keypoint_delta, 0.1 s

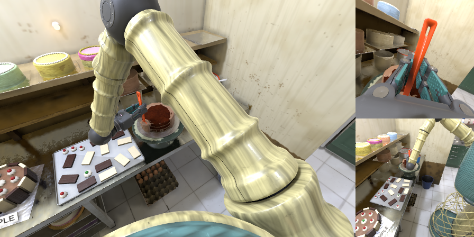R -181 493 601, 60 3 80, 80 0 -60, 18. Base. Camera 1642, 0 69 73, 100 0 0

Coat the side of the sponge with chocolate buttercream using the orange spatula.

R519499494497501499471501522 B500500500
